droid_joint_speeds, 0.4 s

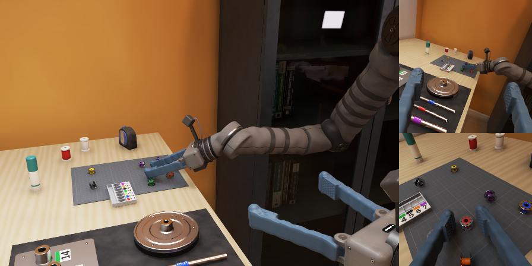R joints 4 31 -10 103 4 -58 -116, 626 -427 22, 85 -31 -44, -34 -94 0, 33. L joints 2 56 -21 131 116 -28 136, 434 96 219, 42 -90 -7, -90 -43 7, 124. Camera 631 529 493, -13 -93 -36, -99 14 0

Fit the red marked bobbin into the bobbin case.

[0.00, 0.00, 0.00, 0.00, 0.01, 0.01, 0.01, 0.86, 0.00, 0.00, 0.00, 0.00, 0.00, 0.00, 0.00, 0.00]
